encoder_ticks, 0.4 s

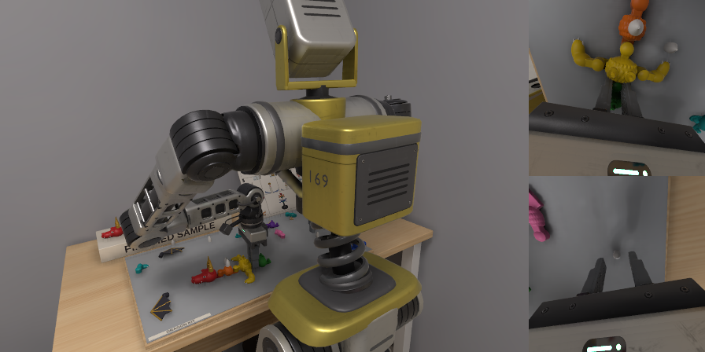R joints 82 60 -119 118 -113 61 -114, 333 -254 50, 0 0 -100, -1 -100 0, 39. L joints 47 20 -85 108 -132 92 168, 299 22 29, 0 1 -100, 99 -13 0, 16. Torso joints 432. Base. Camera -405 377 516, 83 -48 -27, -51 -86 -4
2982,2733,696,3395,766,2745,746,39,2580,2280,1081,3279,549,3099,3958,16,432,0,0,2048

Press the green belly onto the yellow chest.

2947,2713,690,3362,739,2715,755,39,2579,2280,1080,3277,549,3097,3956,0,432,0,0,2048
